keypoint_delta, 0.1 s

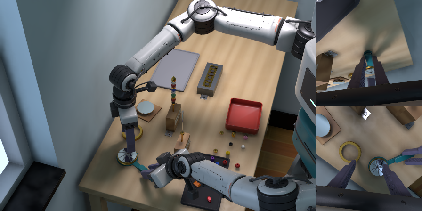R -115 1224 1048, 0 100 0, 23 0 -97, 77. L -50 1259 943, -47 74 48, -71 0 -70, 21. Base. Camera 1279, -1 72 70, 100 2 0

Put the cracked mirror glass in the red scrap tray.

R497500476497500499502500501 L500500500515500515485500486 B500500500
